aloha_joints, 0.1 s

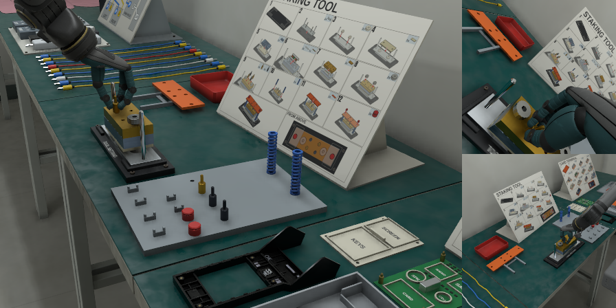R joints 59 53 76 141 -121 52 101, 421 76 93, 2 -1 -100, 100 -1 2, 4, tips 13 30 104, 18 45 105, 4 47 105. Torso joints 580. Base. Camera 176 -869 434, 42 81 -42, 89 -46 1
[1.035, 0.918, 1.330, 2.452, -2.108, 0.912, 1.770, 0.05, 0.013, 0.030, 0.104, 0.018, 0.045, 0.105, 0.004, 0.047, 0.105, 0.580, 0.000, 0.000, 0.000]

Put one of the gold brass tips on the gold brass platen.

[1.019, 0.932, 1.306, 2.447, -2.132, 0.915, 1.781, 0.00, 0.013, 0.036, 0.102, 0.018, 0.042, 0.104, 0.003, 0.044, 0.104, 0.580, 0.000, 0.000, 0.000]
